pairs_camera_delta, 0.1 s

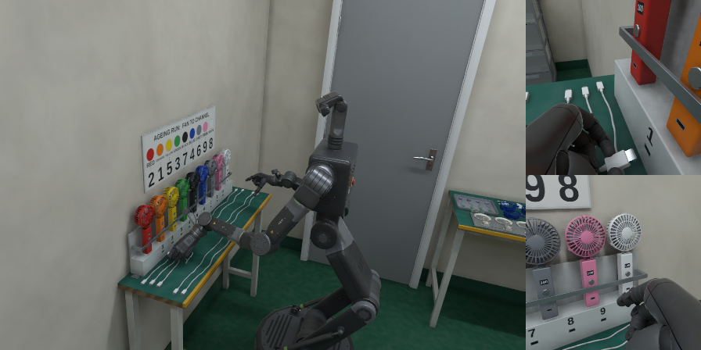R -64 65 2108, -79 60 14, -39 -66 64, 72, tips 15 -12 123, 15 106 124, 6 44 74, -10 40 66, -21 39 60. L -407 357 1693, -63 65 42, 27 -32 91, 4, tips 18 -33 106, 18 -60 108, 6 -44 66, -10 -42 59, -21 -41 53. Base. Camera 1023, 7 -92 -38

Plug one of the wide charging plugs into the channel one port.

R: position x=+0 y=+0 z=+0 rotation rx=+0.1 ry=+0.0 rz=+0.0 grip=-1 thumb thumb_x=+0 thumb_y=+0 thumb_z=+0 index index_x=+0 index_y=+0 index_z=+0 middle middle_x=+0 middle_y=+0 middle_z=+0 ring ring_x=+0 ring_y=+0 ring_z=+0 little little_x=+0 little_y=+0 little_z=+0 | L: position x=-2 y=+0 z=+0 rotation rx=-0.1 ry=+0.4 rz=+0.2 grip=-3 thumb thumb_x=+0 thumb_y=-2 thumb_z=-1 index index_x=+1 index_y=+4 index_z=-2 middle middle_x=+0 middle_y=+0 middle_z=+0 ring ring_x=+0 ring_y=+0 ring_z=-1 little little_x=+0 little_y=+0 little_z=+0 | base forward=+0 left=+0 turn_left=+0.0
